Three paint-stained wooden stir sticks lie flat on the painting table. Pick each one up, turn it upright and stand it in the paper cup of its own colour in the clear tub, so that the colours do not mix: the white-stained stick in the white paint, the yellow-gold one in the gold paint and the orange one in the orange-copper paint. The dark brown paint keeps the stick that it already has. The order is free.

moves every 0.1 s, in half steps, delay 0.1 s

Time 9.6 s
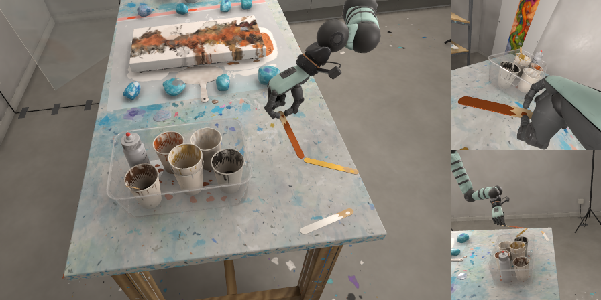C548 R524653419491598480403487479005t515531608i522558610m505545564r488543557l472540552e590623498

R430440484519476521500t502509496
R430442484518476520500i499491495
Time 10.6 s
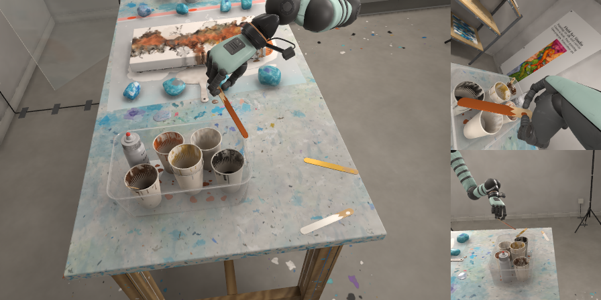C548 R483624412458591505432472432005t515532609i522558610m505545563r488543556l472540551e571612481

R435478488519478521500
R435484488519480521500
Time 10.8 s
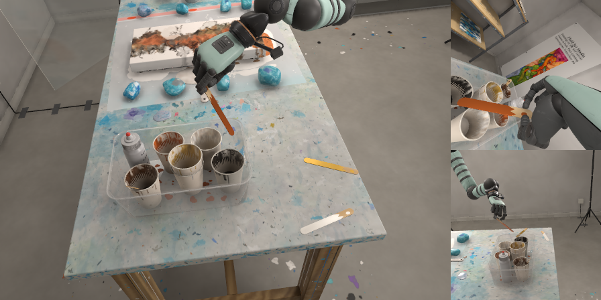C548 R476621411451587508440473424005t515532609i522558610m505545563r488543556l472540551e567610481

R433488487519480521500
R435492485521480522500
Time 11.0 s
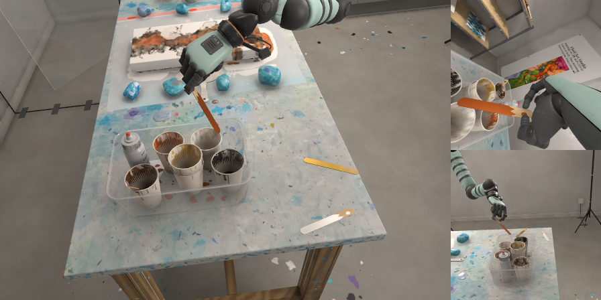C548 R468619410443582511448475418005t515532609i522558610m505545563r488543556l472540551e563608480

R433498484521480522500
R433502481519480521500
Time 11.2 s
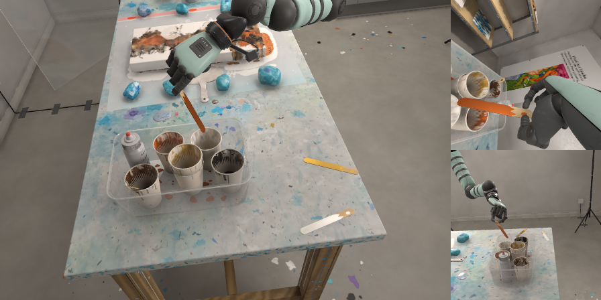C548 R462618409438577512455477414005t515532609i522558610m505545563r488543556l472540551e559606480

R434506483518480522500
R446506484515482520500
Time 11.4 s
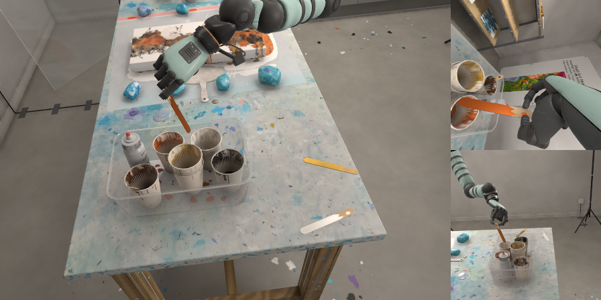C548 R453618406429569514465483408005t515532609i522558610m505545563r488543556l472540551e555603479

R460508488511488514500
R478504492505494507500
